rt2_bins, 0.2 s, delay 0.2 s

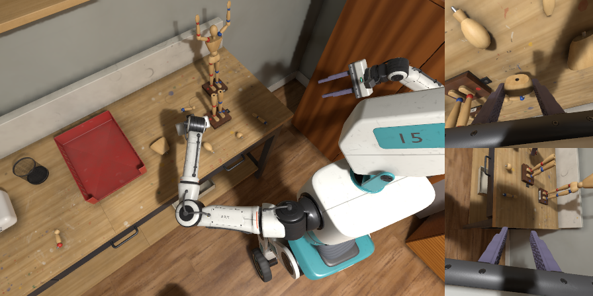R 476 -157 225, 50 50 -71, 79 8 61, 50. L 602 395 54, 55 0 -84, 3 100 1, 60. Base. Camera -29 505 1040, 43 -19 -88, -36 -93 2

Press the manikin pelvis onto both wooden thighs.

0 128 128 128 128 128 128 156 131 116 155 169 126 80 155 128 128 128
